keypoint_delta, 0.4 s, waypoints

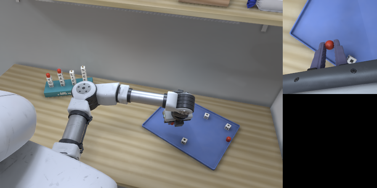R 153 778 658, -6 91 40, 99 0 15, 19. Base. Camera 867, 1 68 73, 100 -2 0

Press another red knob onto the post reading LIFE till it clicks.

R371479577519500502482500497 B500500500
